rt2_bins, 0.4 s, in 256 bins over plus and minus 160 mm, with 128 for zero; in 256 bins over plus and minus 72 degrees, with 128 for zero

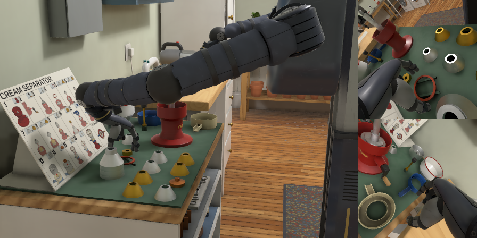R 425 -413 159, 0 -1 -100, 92 40 0, 37, tips 15 11 125, 15 83 126, 7 43 74, -10 40 66, -21 39 60. L 569 78 46, 0 0 -100, 53 85 0, 83, tips 15 2 124, 24 -96 125, 7 -96 125, -10 -41 66, -21 -39 60. Base. Camera 156 1319 517, 18 -95 -27, -98 -19 0

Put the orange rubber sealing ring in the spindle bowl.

0 128 128 128 128 128 128 157 128 128 128 128 128 128 128 128 128 128 128 128 128 128 128 128 128 110 128 127 128 35 128 128 128 128 128 128 128 128 128 128 128 128 128 128 128 128 128 128
